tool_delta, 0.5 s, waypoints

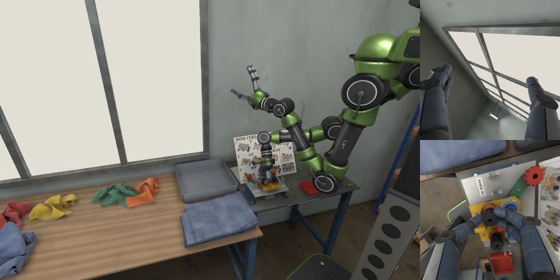R 303 788 1048, 0 100 0, -14 0 99, 19, tips 0 -20 145, 12 15 146, -12 17 147. L 145 235 1066, -58 -62 53, -46 79 41, 126, tips 0 75 145, 12 -74 147, -12 -74 147. Base. Camera 924, 0 45 89, 100 1 0

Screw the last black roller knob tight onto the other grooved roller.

R499500498500500621485t500512496i500492497m500488496 L500500500500500500500i500500500m500500500 B500500500
